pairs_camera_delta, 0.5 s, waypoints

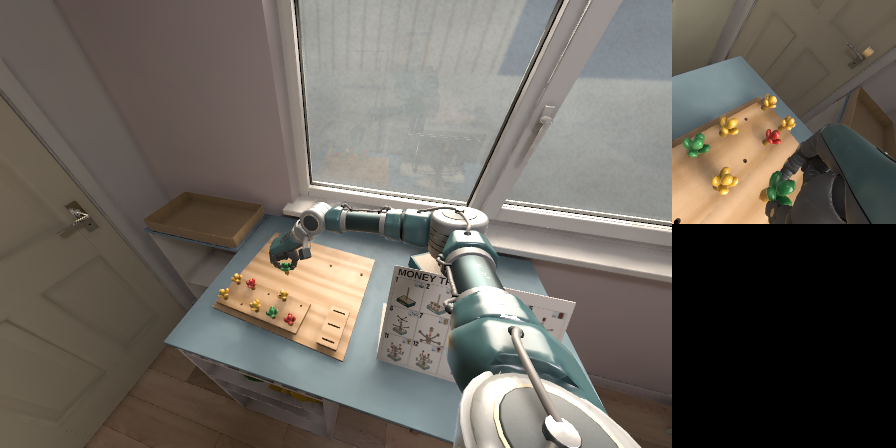R -157 134 706, -1 74 67, -100 -5 3, 9, tips 15 31 124, 15 66 125, 7 44 63, -10 43 56, -22 42 51. Base. Head -30 40. Camera 1615, 0 -76 -64

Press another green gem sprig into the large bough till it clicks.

position x=+181 y=-80 z=+13 rotation rx=-0.5 ry=+25.4 rz=+21.2 grip=-9 thumb thumb_x=+2 thumb_y=+15 thumb_z=-4 index index_x=+2 index_y=-15 index_z=-5 middle middle_x=+0 middle_y=+0 middle_z=+0 ring ring_x=+0 ring_y=-1 ring_z=+0 little little_x=+1 little_y=-1 little_z=+0 | base forward=+0 left=+0 turn_left=+0.0
